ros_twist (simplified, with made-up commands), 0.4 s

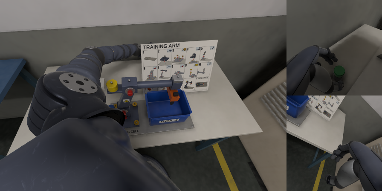R 431 -280 243, 0 0 -100, 71 71 0, 41, tips 15 18 124, 23 75 125, 6 75 126, -10 40 66, -21 39 60. L 646 473 45, 27 -59 -76, -91 -42 0, 51, tips 15 -14 124, 24 -80 125, 7 -80 125, -10 -40 66, -21 -39 60. Base. Head 48 56. Camera 98 52 640, 37 41 -83, 74 -67 0

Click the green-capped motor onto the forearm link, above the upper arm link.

right_twist: {linear: {x: 0.000, y: 0.000, z: 0.000}, angular: {x: 0.00, y: 0.00, z: 0.00}}
right_gripper: {position: 0.041}
right_thumb: {thumb_x: 0.000, thumb_y: 0.000, thumb_z: 0.000}
right_index: {index_x: 0.000, index_y: 0.000, index_z: 0.000}
right_middle: {middle_x: 0.000, middle_y: 0.000, middle_z: 0.000}
right_ring: {ring_x: 0.000, ring_y: 0.000, ring_z: 0.000}
right_little: {little_x: 0.000, little_y: 0.000, little_z: 0.000}
left_twist: {linear: {x: 0.008, y: -0.015, z: -0.020}, angular: {x: 0.00, y: 0.00, z: 0.00}}
left_gripper: {position: 0.051}
left_thumb: {thumb_x: 0.000, thumb_y: 0.000, thumb_z: 0.000}
left_index: {index_x: 0.000, index_y: 0.000, index_z: 0.000}
left_middle: {middle_x: 0.000, middle_y: 0.000, middle_z: 0.000}
left_ring: {ring_x: 0.000, ring_y: 0.000, ring_z: 0.000}
left_little: {little_x: 0.000, little_y: 0.000, little_z: 0.000}
cmd_vel: {linear: {x: 0.000, y: 0.000}, angular: {z: 0.000}}
head: {pan: 0.00, tilt: 0.00}
